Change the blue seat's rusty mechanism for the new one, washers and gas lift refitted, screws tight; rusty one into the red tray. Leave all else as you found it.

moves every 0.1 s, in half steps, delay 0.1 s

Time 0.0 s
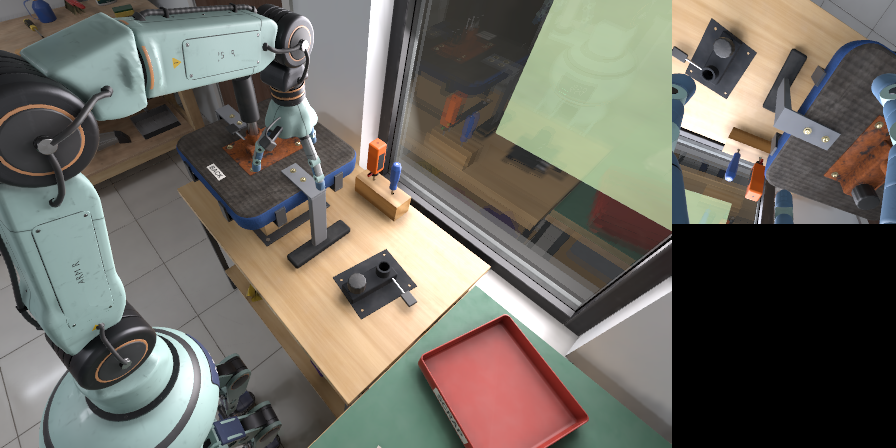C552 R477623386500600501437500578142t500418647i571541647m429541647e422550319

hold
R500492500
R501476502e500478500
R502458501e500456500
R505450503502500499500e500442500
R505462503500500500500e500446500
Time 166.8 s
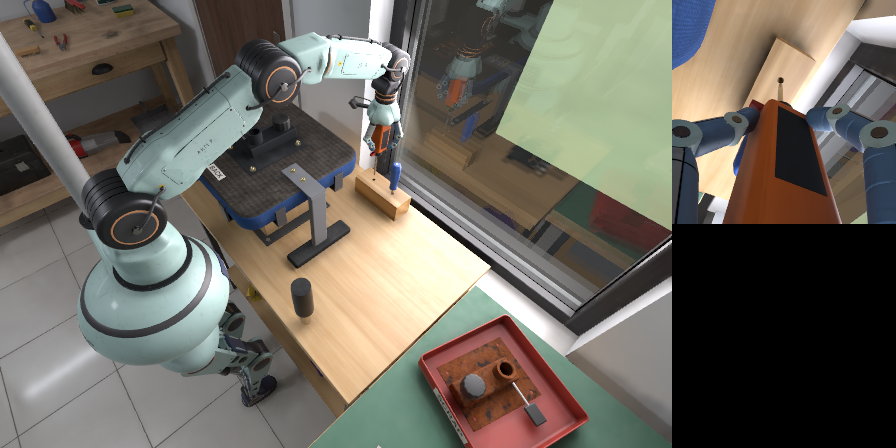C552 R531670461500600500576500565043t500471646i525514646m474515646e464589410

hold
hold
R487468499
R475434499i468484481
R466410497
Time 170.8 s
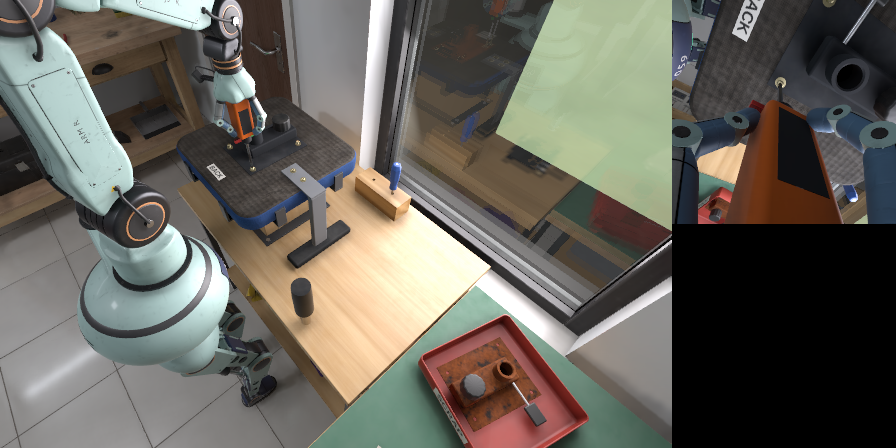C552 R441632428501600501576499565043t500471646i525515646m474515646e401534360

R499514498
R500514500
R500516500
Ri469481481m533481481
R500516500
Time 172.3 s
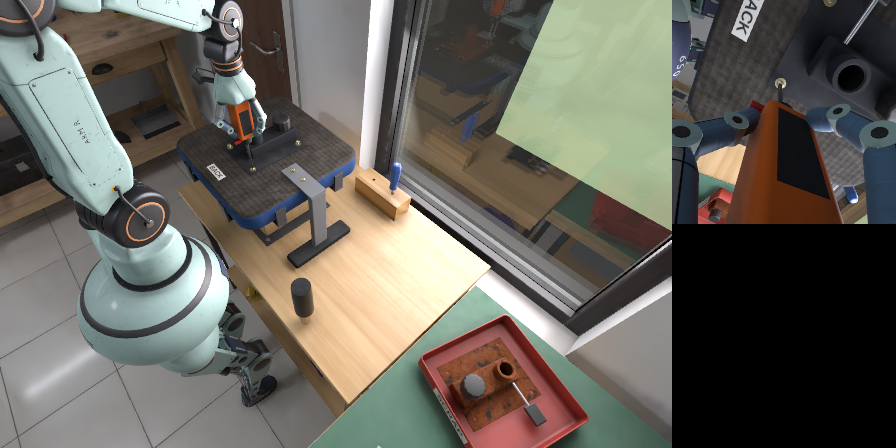C552 R441633428501600501576499565043t500471645i525514646m474515646e401534360

R499516498
hold
hold
hold
hold
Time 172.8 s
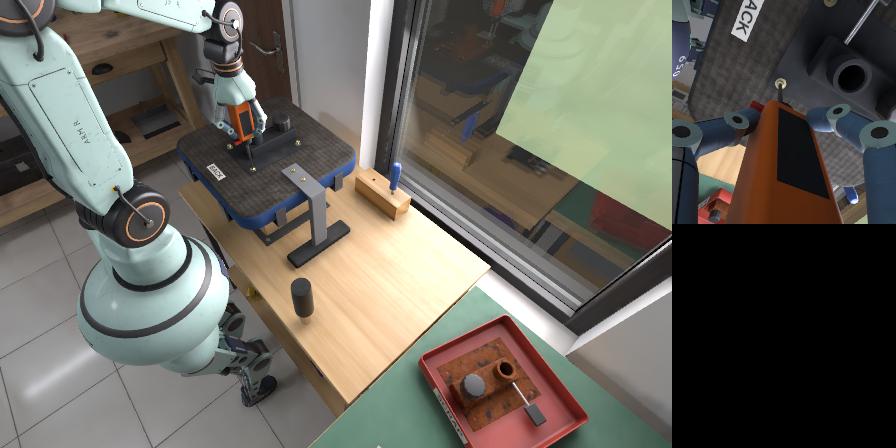C552 R441633428501600501576499565043t500471645i525514646m474515646e401534360

R500516500
hold
hold
hold
hold
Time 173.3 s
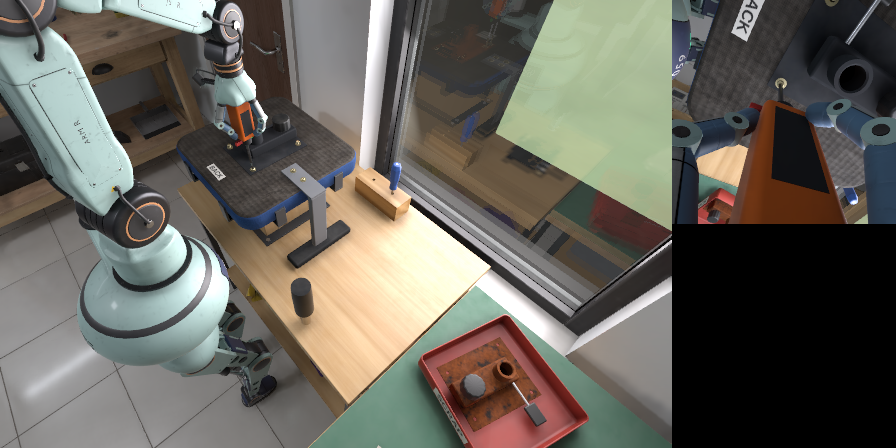C552 R442634428501600501575499566043t500471645i529511646m478518645e401534361

hold
R497512503
hold
R497512503
R497510503
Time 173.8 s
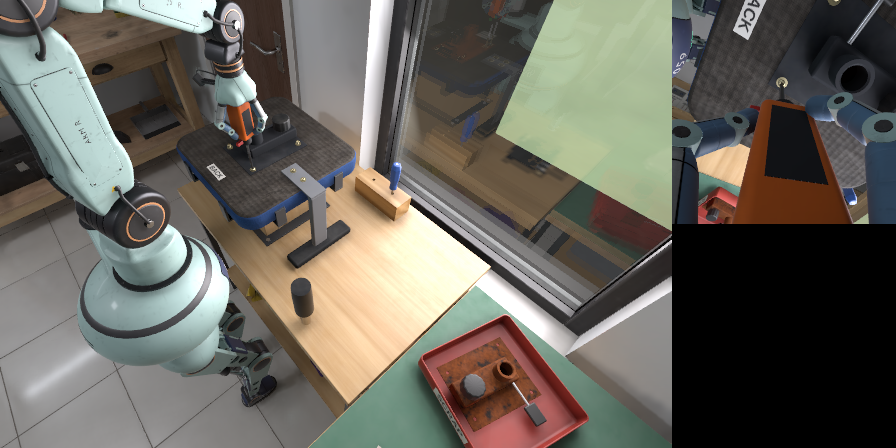C552 R442634428501600500575499566043t500471645i533508646m483519645e401534361

R497502503
R499494502502502499500
R497492503502490501500
R496490501502476501500
R498488501502468499500
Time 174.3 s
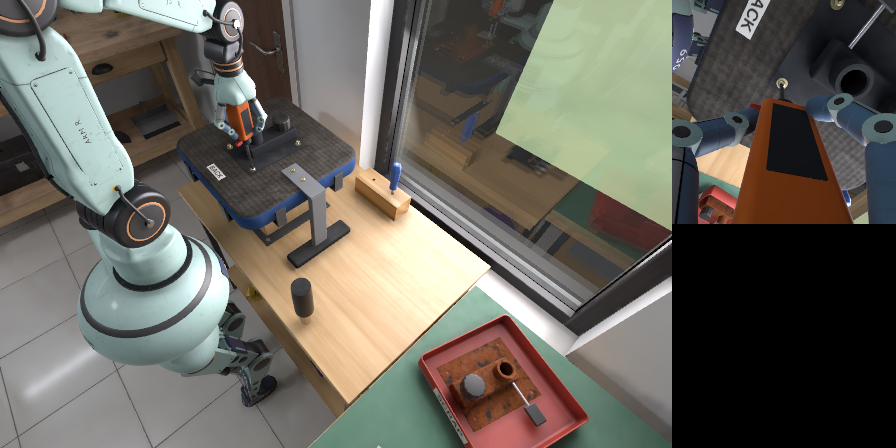C552 R441633428500600500570500571043t500471646i532509646m482517645e401534360

R498486501502464499500i462486480m526481482
R498490499500464500500
R498492499500466500500i463484480m527483482
R500496500501480502500
R500498500501494502500
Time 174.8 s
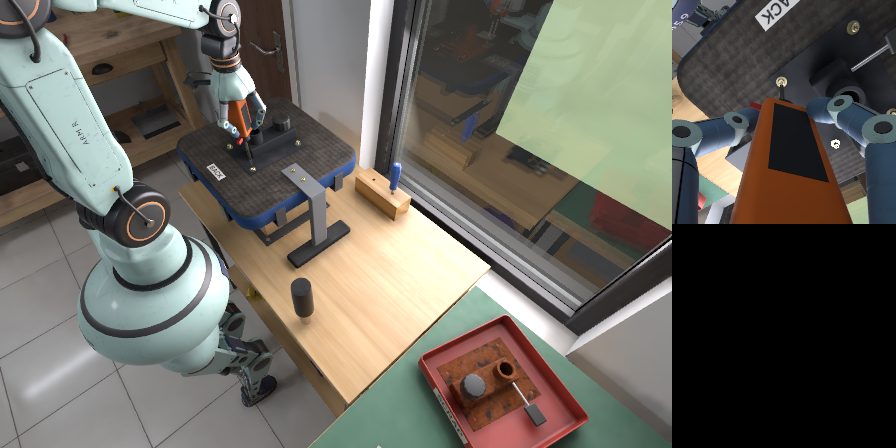C552 R441631428501600501544499590043t500471646i532510646m481516645e400534359

hold
hold
R492484508498504501500i463484480m528483482
R481470522498510501500
R463478546499522498500
